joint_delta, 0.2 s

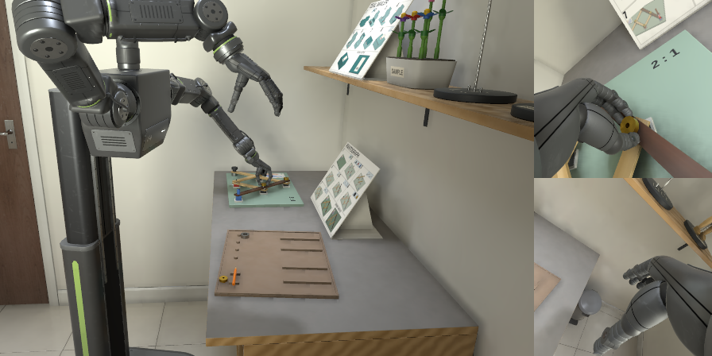R joints -2 123 23 116 -74 62 -140, 454 -305 525, 0 0 -100, 100 0 0, 81, tips 13 -10 103, 18 89 104, 3 90 105, -11 90 102, -24 88 86. L joints 60 85 -111 81 27 -14 87, 390 596 64, 0 0 -100, -89 -46 0, 21, tips 13 -22 105, 20 -55 106, 5 -56 105, -8 -35 47, -18 -35 43. Torso joints 861. Base. Camera 565 -1196 657, -8 95 -30, 99 10 3

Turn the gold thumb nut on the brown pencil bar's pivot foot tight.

R499501501499501500499500 L480472554547535243710506t500504500i500495500m500496500r500500501l500501501 B500500500
